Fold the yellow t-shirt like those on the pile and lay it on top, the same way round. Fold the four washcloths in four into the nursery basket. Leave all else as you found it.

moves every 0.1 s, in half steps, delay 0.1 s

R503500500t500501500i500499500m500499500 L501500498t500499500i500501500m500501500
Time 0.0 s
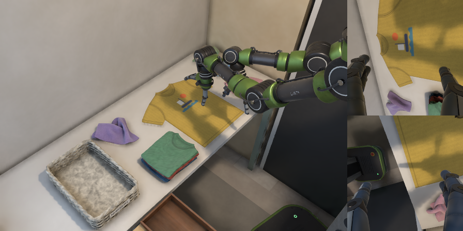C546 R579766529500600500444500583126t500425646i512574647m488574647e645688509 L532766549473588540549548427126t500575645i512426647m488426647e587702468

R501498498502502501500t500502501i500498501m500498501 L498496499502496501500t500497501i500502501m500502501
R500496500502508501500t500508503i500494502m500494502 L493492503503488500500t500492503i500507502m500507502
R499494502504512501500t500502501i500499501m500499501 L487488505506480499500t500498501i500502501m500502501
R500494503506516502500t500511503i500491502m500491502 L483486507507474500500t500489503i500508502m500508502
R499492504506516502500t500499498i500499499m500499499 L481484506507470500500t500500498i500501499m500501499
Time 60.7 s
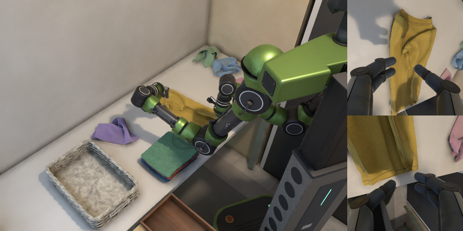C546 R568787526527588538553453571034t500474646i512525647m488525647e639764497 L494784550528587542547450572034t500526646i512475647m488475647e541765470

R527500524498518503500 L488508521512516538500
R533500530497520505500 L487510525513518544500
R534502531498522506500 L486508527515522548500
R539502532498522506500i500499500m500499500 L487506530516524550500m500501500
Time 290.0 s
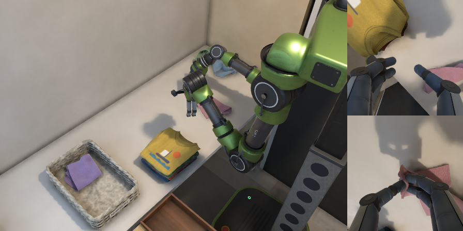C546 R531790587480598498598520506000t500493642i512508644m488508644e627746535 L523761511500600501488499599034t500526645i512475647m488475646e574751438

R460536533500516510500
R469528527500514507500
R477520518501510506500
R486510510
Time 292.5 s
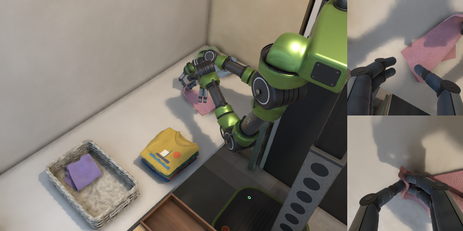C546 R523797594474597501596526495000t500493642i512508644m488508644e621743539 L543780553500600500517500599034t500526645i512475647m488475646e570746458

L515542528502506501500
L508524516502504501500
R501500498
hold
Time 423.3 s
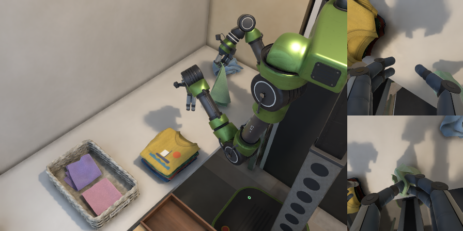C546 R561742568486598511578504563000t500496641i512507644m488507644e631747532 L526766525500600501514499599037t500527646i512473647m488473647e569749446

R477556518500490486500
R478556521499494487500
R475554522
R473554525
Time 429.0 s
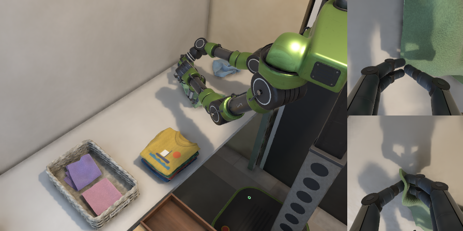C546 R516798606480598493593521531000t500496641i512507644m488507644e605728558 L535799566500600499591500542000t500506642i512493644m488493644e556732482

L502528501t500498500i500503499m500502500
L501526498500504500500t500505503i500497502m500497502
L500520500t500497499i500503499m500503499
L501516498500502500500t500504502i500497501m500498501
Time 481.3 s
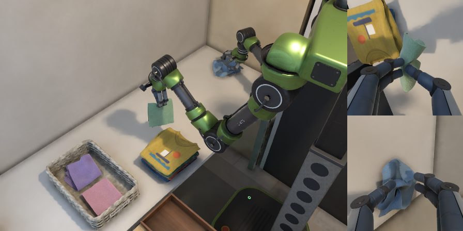C546 R581784630453577544445436553033t500474646i512524647m488524647e637747540 L490751511505599491451510586000t500508642i512490645m488491645e550742455

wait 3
L496500488
L491498474500498500500
L483496451498494499500
L476494429497490498500
L468492407497488498500
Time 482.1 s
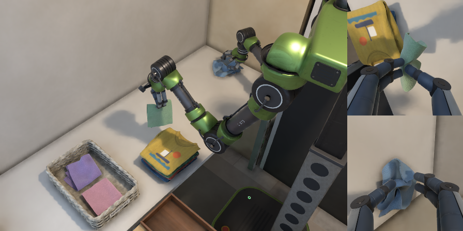C546 R581784630453577544445436553033t500474646i512524647m488524647e637747540 L488751509505599491450510586000t500508642i512490645m488491645e550743454

L462492390495486497500
L460492376495486497500
L457492370493486495500
L459494366493486495500
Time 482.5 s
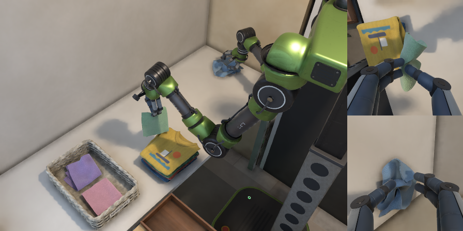C546 R581784630453577544445436553033t500474646i512524647m488524647e637747540 L483750494507599490445513582000t500508642i512491645m488491645e549743449

L463494369493486495500
L468498372492486497500
L471500374492486497500
L475504372492486497500
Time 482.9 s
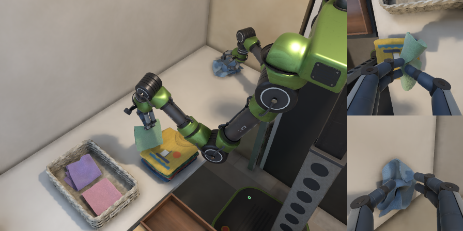C546 R581784630453577544445436553033t500474646i512524647m488524647e638747540 L477749474510599488439516578000t500507642i512491645m488491645e546743443

L477506369492486497500
L481510364492486497500i500520490
L483512364492486497500
L485516365493486495500
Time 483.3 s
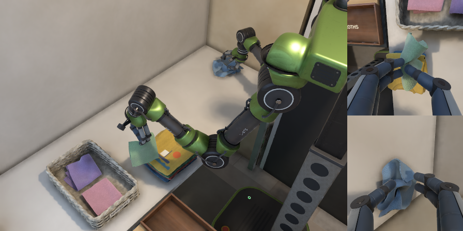C546 R581784630453577544445436553033t500474646i512524647m488524647e637747540 L473749454513598485434520572000t500507642i512491645m488491645e545744437

L484516369493488495500
L484518376492490494500
L482518382
L482520390492496494500
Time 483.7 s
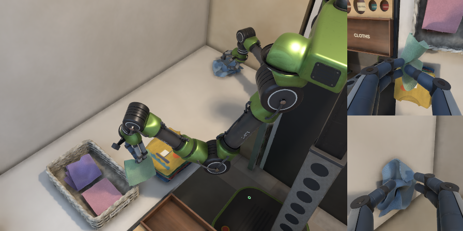C546 R581784630453577544445436553033t500474646i512524647m488524647e637747540 L471752434517597483430524567000t500507642i512491645m488491645e544744431

L482522397492498494500
L481526401493500493500
L482530404493500493500
L480532410494500491500
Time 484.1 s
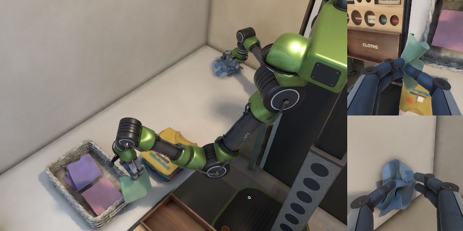C546 R581784630453577544445436553033t500474646i512524647m488524647e637747540 L468755418520596480430529565000t500507642i512491645m488491645e542742426

L480534417494500491500
L482536431494502491500
L483538444493502493500
L483540459493502493500
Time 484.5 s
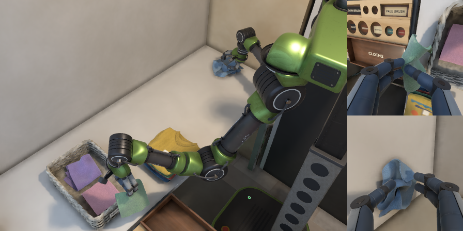C546 R581784630453577544445436553033t500474646i512524647m488524647e637747540 L465760405525594477431534564000t500507642i512491645m488491645e538741422

L484542471492500494500
L485544480492500494500
L486544485493500495500
L487542491493500495500
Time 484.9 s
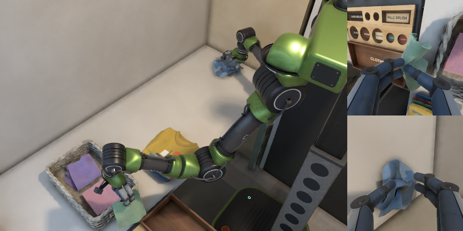C546 R581784630453577544445436553033t500474646i512524647m488524647e637747540 L462767400529592474433539563000t500507642i512491645m488491645e536739420

L489538495493500495500
L490530503495500494500
L489524509495500494500
L484518516495500494500
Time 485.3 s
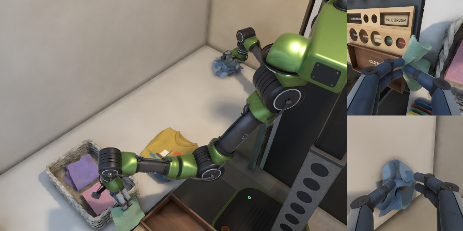C546 R581784630453577544445436553033t500474646i512524647m488524647e637747540 L460773398531590471434543562000t500507641i512490645m488491645e535739421

L478514521
L472510526495500497500
L468510531495500497500
L467510533
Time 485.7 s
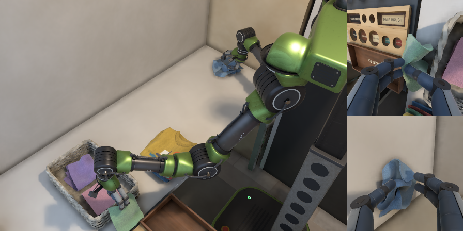C546 R581784630453577544445436553033t500474646i512524647m488524647e637747540 L457775401534589469436546561000t500507641i512490645m488491645e532737422

L466510535495500497500
L467510533
L467510533497500498500
L467510533497500498500
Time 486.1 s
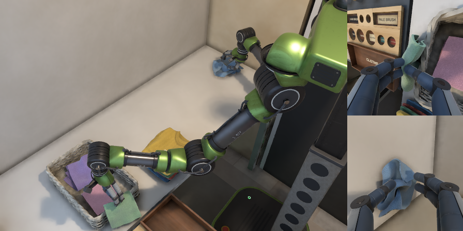C546 R581784630453577544445436553033t500474646i512524647m488524647e637747540 L451777406536587466437549560000t500507641i512490645m488491645e527734424

L467510533
L467510533497500498500
L467510533
L471510531
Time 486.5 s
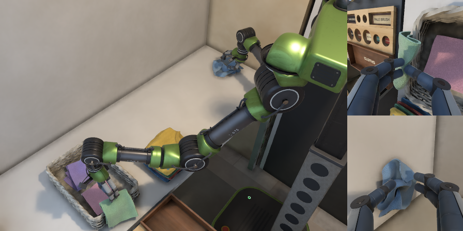C546 R581784630453577544445436553033t500474646i512524647m488524647e637747540 L446778411537586465437551559000t500507641i512490645m488491645e522730426

L473512528498500499500
L476514524
L477516523500502500500
L478518521
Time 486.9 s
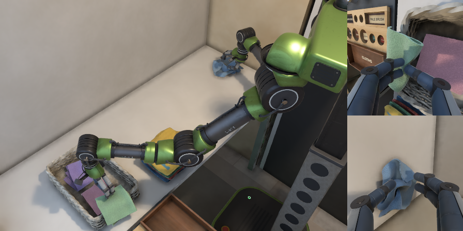C546 R581783630453577544445436553033t500474646i512524647m488524647e637747540 L441780416538585464438553558000t500507641i512490645m488491645e517726428

L481520521
L483520517
L486520517
L488516514
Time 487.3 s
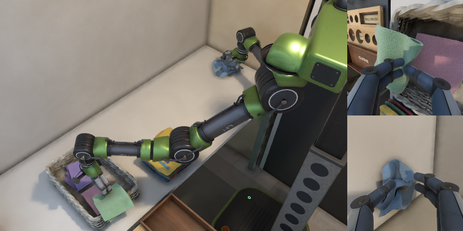C546 R581784630453577544445436553033t500474646i512524647m488524647e638747540 L438783419538585464438553559000t500507641i512490645m488491645e514723430

L491512509
L495506504
L499504502
hold
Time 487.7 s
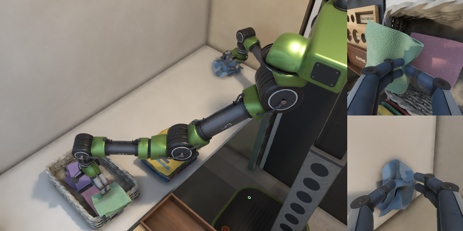C546 R581784630453577544445436553033t500474646i512524647m488524647e638747540 L436785421538585464438553559000t500507641i512490645m488491645e512721430

hold
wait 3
L500502500
L499504502
L498510503
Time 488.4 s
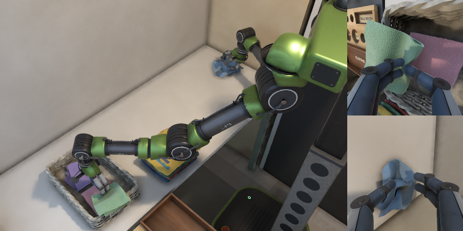C546 R581784630453577544445436553033t500474646i512524647m488524647e638747540 L436786421538585464438552559000t500507641i512490645m488491645e512721430

L497514505
L494516505
L493516507
L491514509
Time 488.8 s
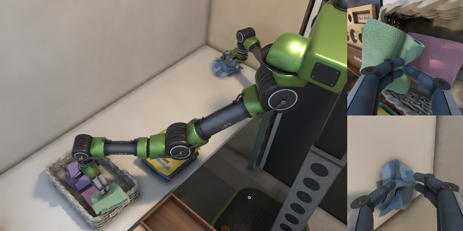C546 R581784630453577544445436553033t500474646i512524647m488524647e638747540 L435787422538585464438553559000t500507641i512490645m488491645e511720431

L490512510
L489512512502500501500
L488510514
L487508515503500502500
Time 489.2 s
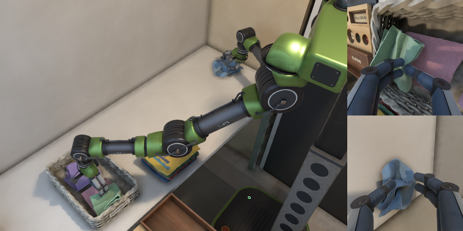C546 R581784630453577544445436553033t500474646i512524647m488524647e638747540 L434790423538585464438552559000t500507641i512490645m488491645e508717431

L487508515502500504500
L484506516504500505500
L484506516
L484508516504500505500
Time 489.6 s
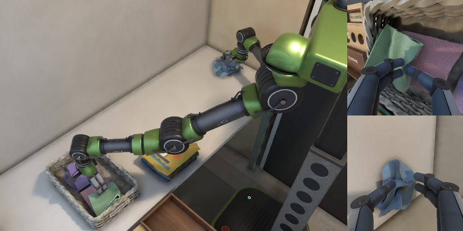C546 R581784630453577544445436553033t500474646i512524647m488524647e638747540 L431791425537586465438551559000t500507641i512490645m488491645e506714432

L484508516504500505500
L483510517505500506500
L483510517506500509500
L482510519508500510500
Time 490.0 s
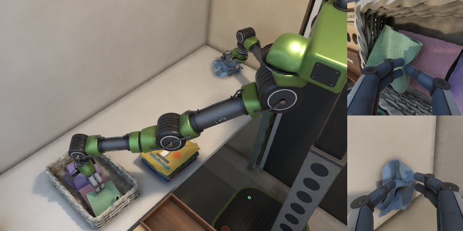C546 R581784630453577544445436553033t500474646i512524647m488524647e638747540 L429792428535588467436548560000t500507641i512490645m488491645e503710433

L483510517508500510500
L484508516506500509500
L485508514506500509500
L489506512504500508500
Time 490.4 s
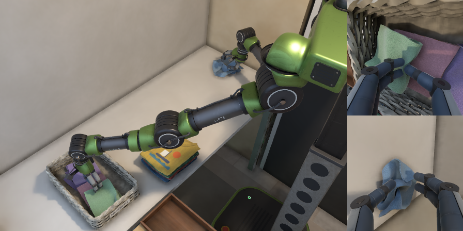C546 R581783630453577544445436553033t500474646i512524647m488524647e638747540 L425794431531590470434543562000t500507641i512490645m488491645e502708433

L491504509
L495502507502500504500
hold
hold
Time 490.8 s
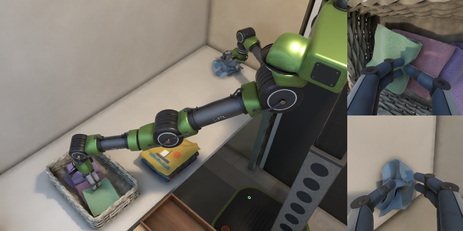C546 R581784630453577544445436553033t500474646i512524647m488524647e638747540 L424795432528592471433540563000t500507641i512490645m488491645e501707434

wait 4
L503500500
hold
hold
hold
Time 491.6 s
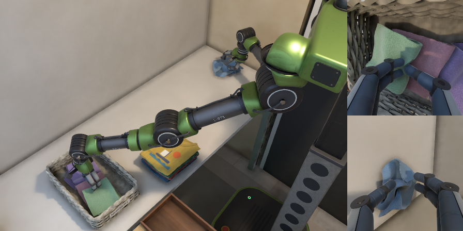C546 R581784630453577544445436553033t500474646i512524647m488524647e638747540 L423795433527592472433539563000t500507641i512490645m488491645e501708434

L502500501
L500498503
L498498506503498502500
L495498507
L493498510504496505500
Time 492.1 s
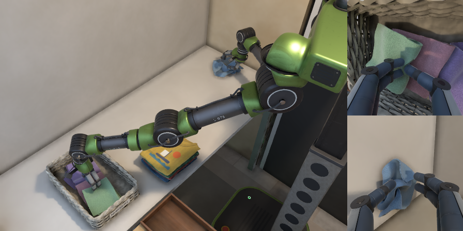C546 R581783630453577544445436553033t500474646i512524647m488524647e638747540 L423795433527592472433539563000t500507641i512490645m488491645e501707434

L490498510505496506500
L489498512507494507500
L489498512507494507500
L488498514507494507500
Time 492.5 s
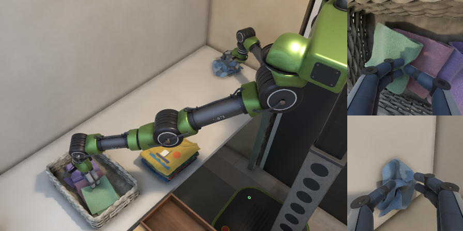C546 R581784630453577544445436553033t500474646i512524647m488524647e638747540 L422795435525593475430536562000t500507641i512490645m488491645e501707434

L488498514507494507500
L488496514507494507500
L488496514508494506500
L489498512507494505500
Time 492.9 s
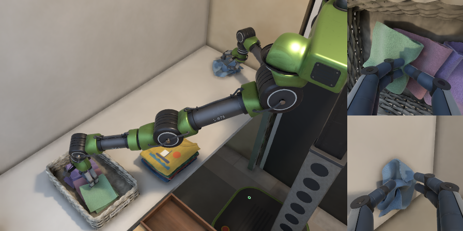C546 R581784630453577544445436553033t500474646i512524647m488524647e638747540 L420794437523595479427531561000t500507641i512491645m488491645e501707434

L490498510505496506500
L494500508504496505500
hold
hold
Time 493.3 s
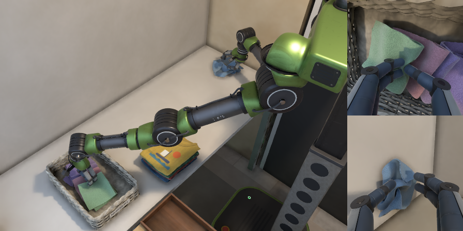C546 R581784630453577544445436553033t500474646i512524647m488524647e638747540 L418794439521596482425527560000t500507641i512491645m488491645e501707434

hold
hold
L503502500
L502506497502502501500
L505508496
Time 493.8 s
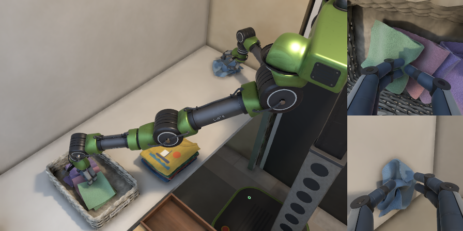C546 R581784630453577544445436553033t500474646i512524647m488524647e638747540 L417794439520597483424526560000t500507641i512491645m488491645e501707434

L506510492503504500500
L509508491
L511506488
L514504488500504500500
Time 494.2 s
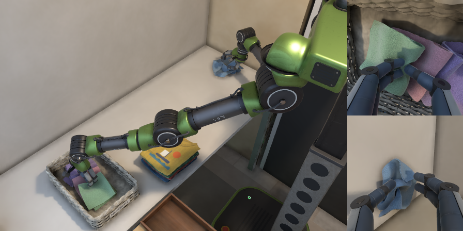C546 R581784630453577544445436553033t500474646i512524647m488524647e638747540 L418796438520597484425526561000t500507641i512491645m488491645e501707433

L518502485
L520502482498504499500
L521502481
L522502479498504496500
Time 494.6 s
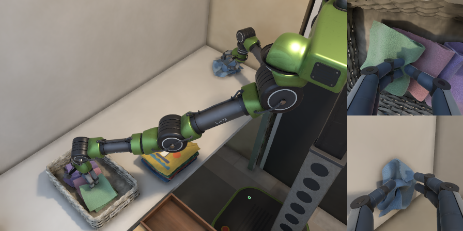C546 R581784630453577544445436553033t500474646i512524647m488524647e638747540 L420796436520597483426526563000t500507641i512491645m488491645e504712432

L523502477
L526502477496504495500
L525502478
L525502478495504497500
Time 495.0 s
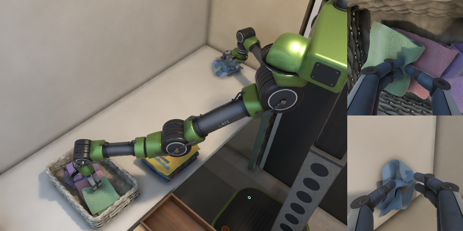C546 R581784630453577544445436553033t500474646i512524647m488524647e638747540 L423796433521596482428528564000t500507641i512491645m488491645e508717431

L522502479
L522502479497504498500
L522502479498504496500
L523500477
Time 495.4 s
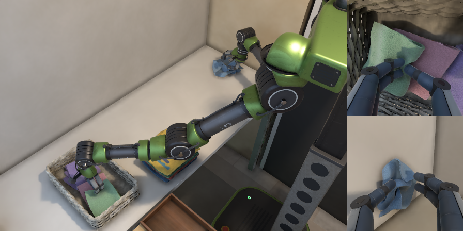C546 R581784630453577544445436553033t500474646i512524647m488524647e638747540 L427796430522595479430530564000t500507641i512491645m488491645e511720430

L523502477498504496500
L523500477497504498500
L522500479497506498500
L522502479
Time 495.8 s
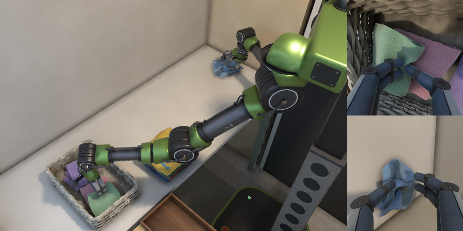C546 R581784630453577544445436553033t500474646i512524647m488524647e638747540 L430796427523595478431532565000t500507641i512491645m488491645e514723429

L519502479498504499500
L517502483498504499500
L515500486
L510494490
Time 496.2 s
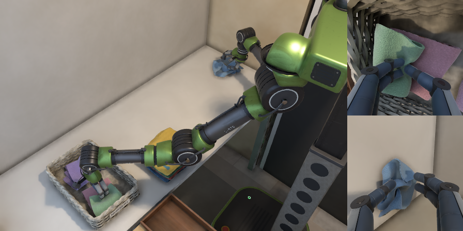C546 R581784630453577544445436553033t500474646i512524647m488524647e638747540 L432796424523594476433533567000t500507641i512491645m488491645e517726428

L507490493
L506482495
L505474496
L505464496
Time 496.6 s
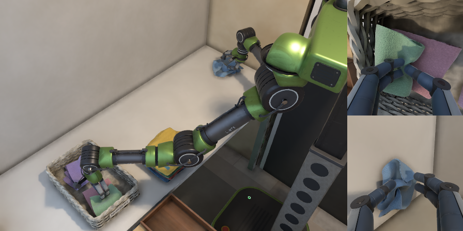C546 R581784630453577544445436553033t500474646i512524647m488524647e637747540 L433795423523594476434533567000t500507641i512491645m488491645e518727428

L506456495
L510446492502498501500
L511438491503498502500
L515430489505498503500
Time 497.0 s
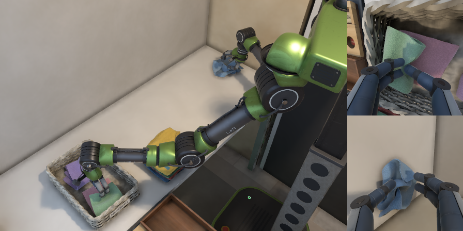C546 R581784630453577544445436553033t500474646i512524647m488524647e637747540 L434788422523594476433533567000t500507641i512491645m488491645e519728428

L516426487505498503500
L516424487505496503500
L516426487
L515432489503496502500
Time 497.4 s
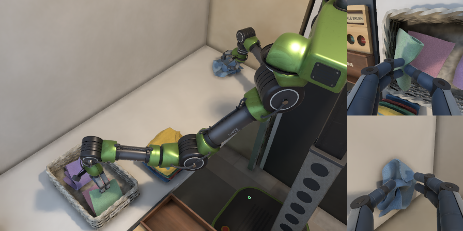C546 R581783630453577544445436553033t500474646i512524647m488524647e637747540 L436777421521596479432530567000t500507641i512491645m488491645e522730426

L514440490503498502500
L513452492503498502500
L510464492
hold
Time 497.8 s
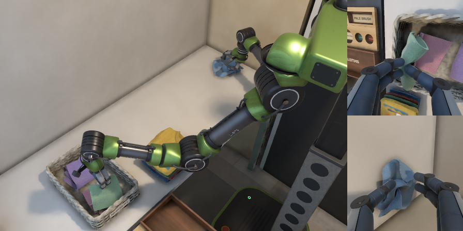C546 R581784630453577544445436553033t500474646i512524647m488524647e637747540 L438768419520596481430527566000t500507641i512491645m488491645e523731425

hold
hold
hold
hold
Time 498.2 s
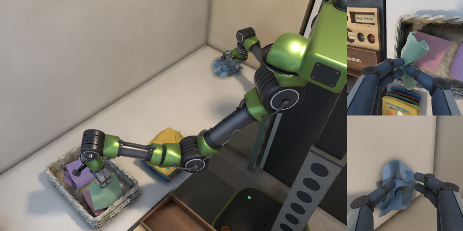C546 R581784630453577544445436553033t500474646i512524647m488524647e637747540 L438766419520596481430527566000t500507641i512491645m488491645e523731425

hold
hold
hold
L505492496
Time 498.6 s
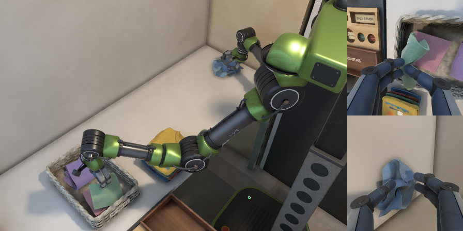C546 R581783630453577544445436553033t500474646i512524647m488524647e637747540 L438766419520596481430527566000t500507641i512491645m488491645e523731425

L510482492
L518470485
L524462480
L527464475
